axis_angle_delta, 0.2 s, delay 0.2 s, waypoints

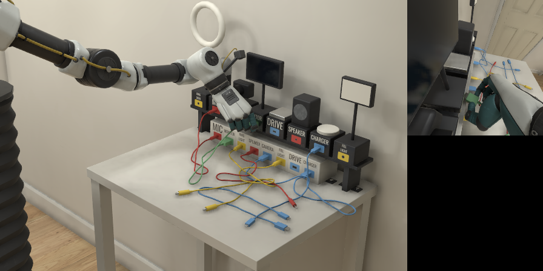R 604 -520 93, 40 -5 -91, -38 -92 -12, 8, tips 22 30 108, 18 60 108, 6 45 63, -10 43 56, -22 42 51. Base. Camera -818 -1370 809, 75 52 -41, 58 -82 1

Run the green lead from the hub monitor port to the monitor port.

position: -0.2 0.0 0.0; rotation: -0.52 -0.08 0.85 0.6; gripper: 0.0; thumb: -0.2 1.1 -0.6; index: 0.3 -1.4 -0.8; middle: 0.0 0.1 -0.2; ring: 0.0 0.1 -0.2; little: 0.0 0.1 -0.1
base: 0.0 0.0 0.0
